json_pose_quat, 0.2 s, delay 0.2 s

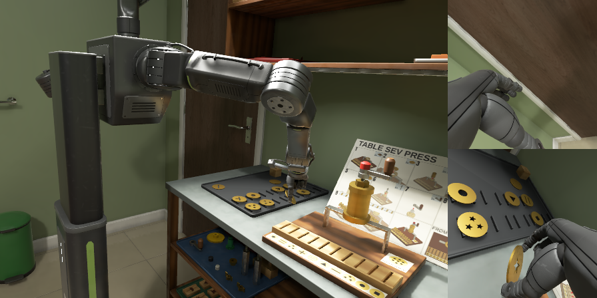R 491 -312 917, 1 2 -100, 83 56 2, 34, tips 12 7 105, 13 68 105, 5 38 53, -9 36 47, -19 35 43. L 294 609 1241, 31 14 -94, -85 -40 -34, 81, tips 13 10 103, 18 -89 104, 3 -90 105, -11 -90 102, -24 -88 86. Base. Camera -287 -917 1304, 60 76 -24, 79 -60 6
{"right": {"position": [0.491, -0.312, 0.917], "rotation": [0.000, 0.471, 0.882, 0.011], "gripper": 0.034, "thumb": [0.012, 0.007, 0.105], "index": [0.013, 0.068, 0.105], "middle": [0.005, 0.038, 0.053], "ring": [-0.009, 0.036, 0.047], "little": [-0.019, 0.035, 0.043]}, "left": {"position": [0.294, 0.609, 1.241], "rotation": [0.145, -0.830, 0.530, -0.093], "gripper": 0.081, "thumb": [0.013, 0.010, 0.103], "index": [0.018, -0.089, 0.104], "middle": [0.003, -0.090, 0.105], "ring": [-0.011, -0.090, 0.102], "little": [-0.024, -0.088, 0.086]}, "base": [0.000, 0.000, 0.000]}

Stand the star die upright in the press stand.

{"right": {"position": [0.421, -0.366, 0.929], "rotation": [-0.176, 0.581, 0.782, 0.139], "gripper": 0.018, "thumb": [0.014, 0.018, 0.105], "index": [0.014, 0.057, 0.104], "middle": [0.005, 0.038, 0.052], "little": [-0.018, 0.035, 0.044]}, "left": {"position": [0.294, 0.608, 1.241]}}
